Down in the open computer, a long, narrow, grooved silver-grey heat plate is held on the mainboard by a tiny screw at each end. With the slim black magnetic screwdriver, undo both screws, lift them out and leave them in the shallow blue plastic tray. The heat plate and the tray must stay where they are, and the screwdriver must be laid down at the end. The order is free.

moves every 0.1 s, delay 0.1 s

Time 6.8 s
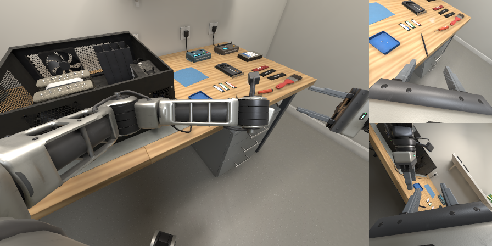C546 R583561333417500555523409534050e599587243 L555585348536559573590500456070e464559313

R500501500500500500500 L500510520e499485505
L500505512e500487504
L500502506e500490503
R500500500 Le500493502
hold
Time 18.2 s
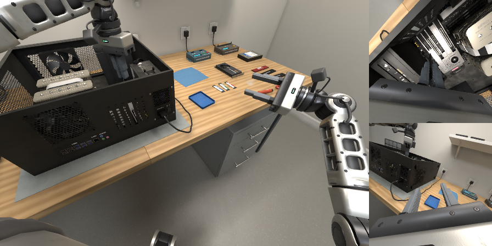C546 R552562354416500555547449572050e585587257 L449563365500600500406500534008e407521308

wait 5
R499500500
hold
hold
hold
L498506500500505500500
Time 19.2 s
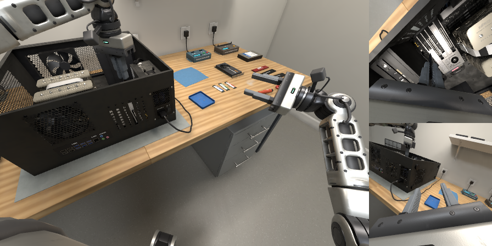C546 R552562354416500555547449572050e585587258 L449563365500600500406500534008e407521308

L496511500500509500500
L497511500500507500500
L499508500
L500505500
L500504500
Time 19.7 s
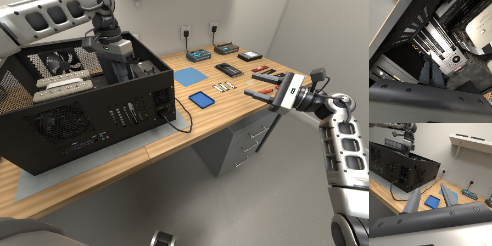C546 R552562354416500555547449572050e585587258 L448567365500600500410500543008e406523307

L500504500
hold
hold
L500504500500475500500
L500503500500450500500e500498500
L500503500500441500500
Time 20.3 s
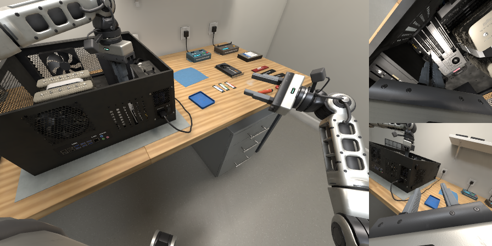C546 R552562354416500555548449572050e585587258 L448568365500600500404500529008e406523307

L500503501500440500500
L500503501500441500500
L500503501500441500500e501498501
L500503501500440500500
L500503501500440500500
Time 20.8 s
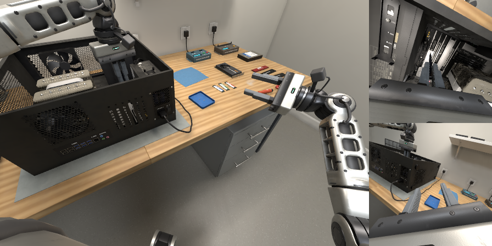C546 R551561354416500555547449572050e585587258 L448568365500600500424500435008e406522307

L500503501500440500500
L500503501500440500500e501498501
L500503501500440500500
L499503501500440500500
L499503501500440500500
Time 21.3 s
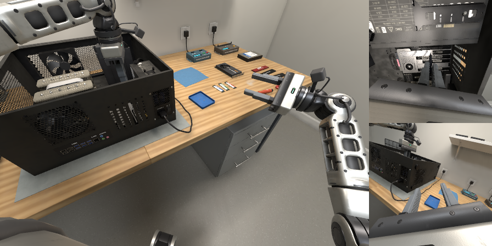C546 R552561354416500555548449572050e585587258 L448568365500600500525500403008e406521307

L499503501500440501500e500496499
L499503501500440501500
L498503501500440501500
L498503501500440500500
L498503500500440501500
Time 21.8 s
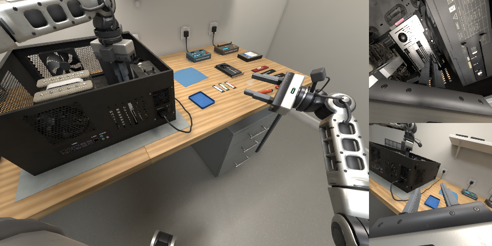C546 R552562354416500555547449572050e585587258 L448568365500600500600500492008e406520307

L498503500500440501500
L498503500500441501500
L498503500500440501500e500495499
L499503500500440501500
L499503500500440501500
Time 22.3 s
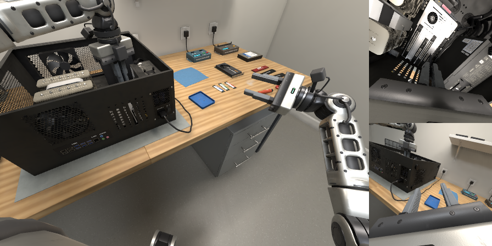C546 R552562354416500555548449572050e585587258 L448568365501600500551500586008e406519307

L499503500500444501500
L499503500500465501500
hold
hold
L499503500500499501500
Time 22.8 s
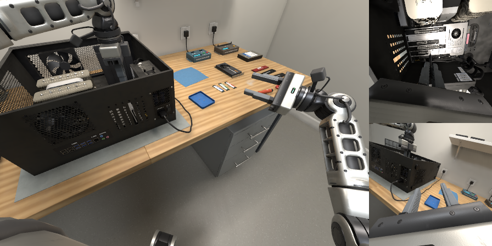C546 R551561354416500555548449572050e585587258 L448568365500600500478500598008e406518306

hold
hold
L498498500
L498493500500504500500
L500492501500525500500
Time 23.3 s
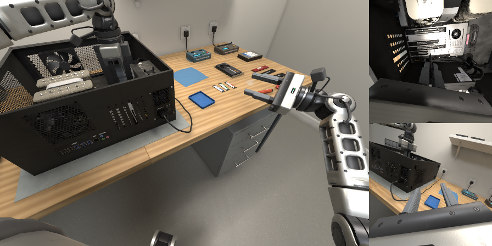C546 R552561354416500555547449572050e585587258 L448567365500600500477500597008e406518306

L501496501500547500500
L500499501500556500500
L499500500500558500500
L500500500500559500500e501499501
L501500501500559500500
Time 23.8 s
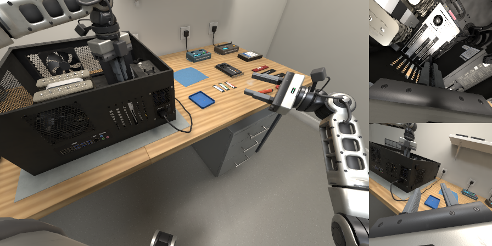C546 R552561354416500555547449572050e585587258 L447565365500600500545500589008e406519306

R500500500 L501499501500559500500
L501500500500559500500
L501500500500559500500
L501501500500559500500
L501500500500559499500e500499500
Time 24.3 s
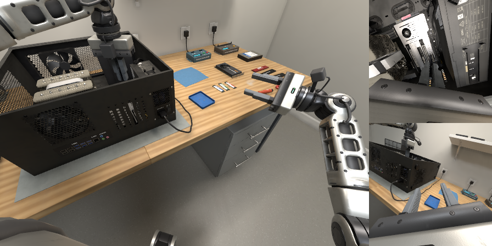C546 R552561354416500555547449572050e585587258 L448565365500600500599500486008e407520307

L500500499500559500500
L500499499500559500500
L500500500500559500500
L500500500500558500500
L500500499500558500500
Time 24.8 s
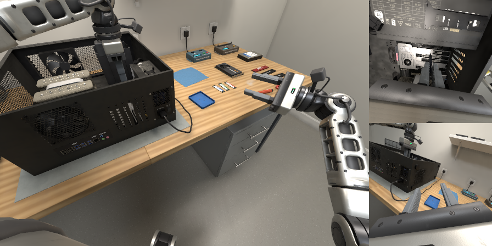C546 R552562354416500555547449572050e585587258 L448565365500600500531500405008e407520307

L500500499500559500500
L500500499500559500500e500499500
L500500499499559500500
L500500500500559500500
L499501500500559500500
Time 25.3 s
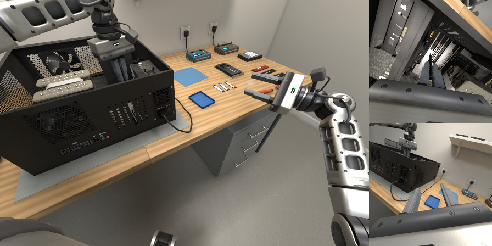C546 R551561354416500555548450572050e585587258 L448565365500600500428500431008e406521307

L499500500500555500500
L500499500500535500500
L500500500500514500500
L500500500500504500500
hold
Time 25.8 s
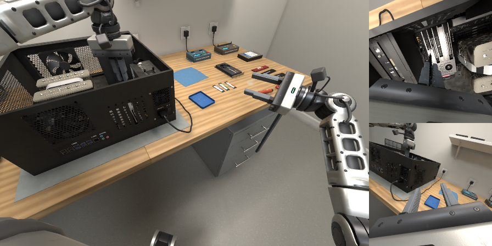C546 R552561354416500555547449572050e585587258 L448565365500600500400500499008e406522307

hold
L500504499
L500508498
L499508498
L500506500500496500500
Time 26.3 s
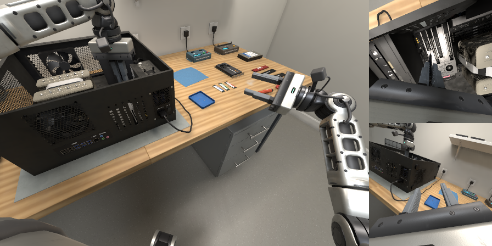C546 R552561354416500555547449572050e585587258 L448567364500600500400500501008e406522307

L501503500500475500500e501498501
L501504501500453500500
L501504501500443500500
L500504501500441500500
L500502501499441500500e501498500
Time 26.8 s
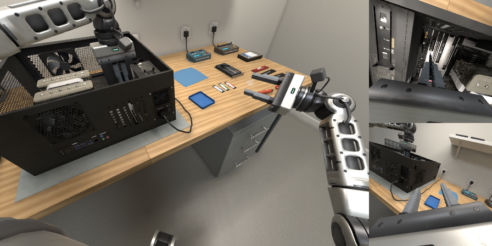C546 R552562354416500555547449572050e585587258 L448568365499600500423500437008e406522307

L500502501500440499500
L500502501500440500500
L500502501500440500500
L500502501500441500500e501496500
L500503501500441500500
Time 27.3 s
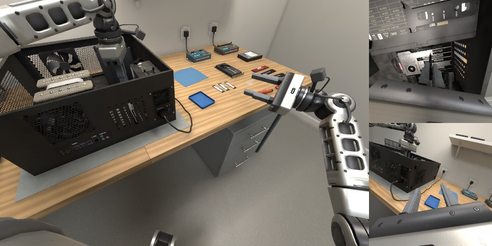C546 R551562354416500555548449572050e585587258 L448568365500600500524500403008e406522307

L500503501500441500500
L499503501500441500500
L499503501500441500500
L499503501500440500500
L499503500500440500500
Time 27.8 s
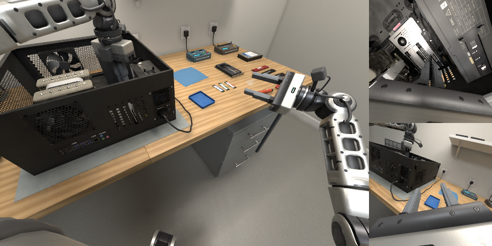C546 R551561354416500555547449572050e585587258 L448568365500600500595500468008e406520307

L499503500500441500500e498497498
L498503500500441500500
L499503500500441500500
L499503499500441500500
L499503499500441500500
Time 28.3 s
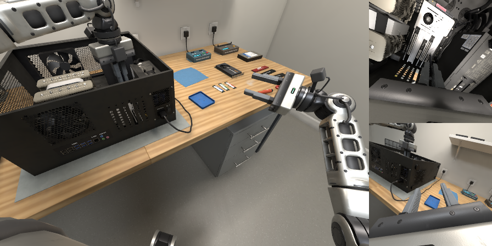C546 R552562354416500555547449572050e585587258 L447568365500600500570500572008e406520307

L499503499500441500500
L500503499499441501500e501495499
L500503499499441500500
L500503499499445500500
L500503499499466500500
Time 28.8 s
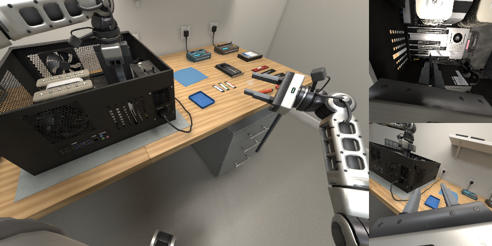C546 R551561354416500555548450572050e585587258 L447568365500600500456500590008e405518306

L500503500500488501500
hold
L499503500499500500500
hold
hold
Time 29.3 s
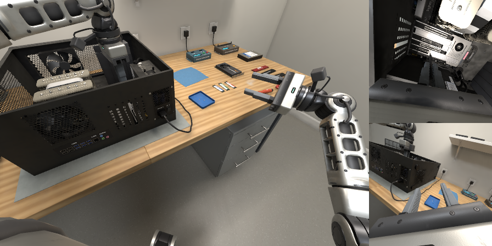C546 R551561354416500555547449572050e585587258 L447568365500600500439500579008e406518306

L500497499
L500492499500504500500
L500492500500525500500
L500496501500547500500
L500499502500557500500
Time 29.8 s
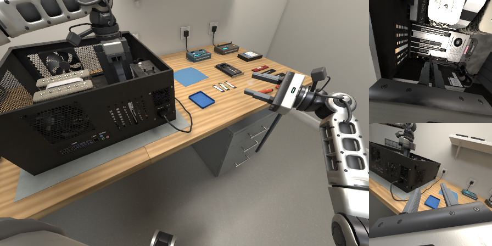C546 R552561354416500555547449572050e585587258 L447565365500600500461500592008e406517306

L500500501500559500500
L500500501500559500500
L500500501500559500500e500500500
L500500501500559500500
L501500501501559500500
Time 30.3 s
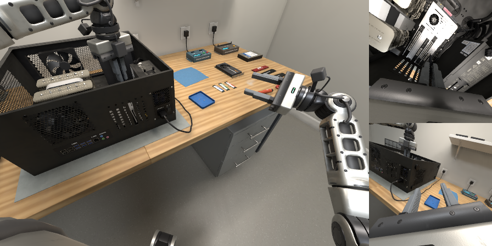C546 R552561354417500555547449572050e585587258 L447565365500600500566500575008e406519307

L501500501500558500500
L501500500500558500500
L501500500500559500500e500500500
Re497502501 L500500500500559500500
L501500500500559500500
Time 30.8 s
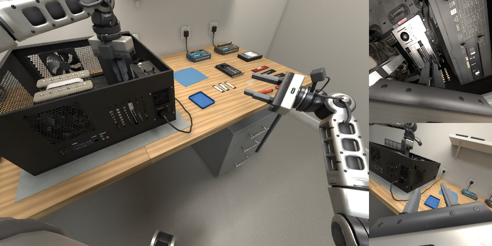C546 R552562354416500555547449572050e585587258 L448566365500600500599500485008e406520307

L501500499500559500500
L501500499500559500500e500499500
L500500499499559500500
L500500499499559500500
L500500499500559499500
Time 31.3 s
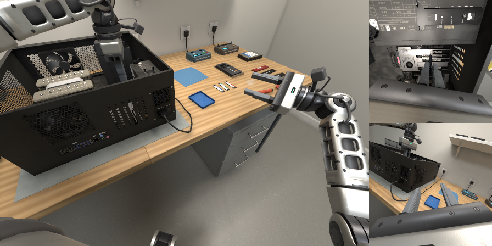C546 R551561354416500555547450572050e585587258 L448565365500600500518500402008e407520307

L500500499500559499500
L500500499500557500500
L500500499500547500500e500498500
L500500499500533500500
L500499500500518500500
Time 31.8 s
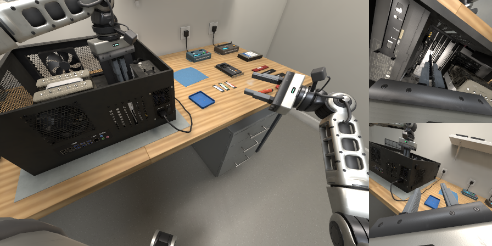C546 R552561354416500555547449572050e585587258 L448565364500600500428500431008e406521307

hold
hold
hold
hold
L500504501
L500508501
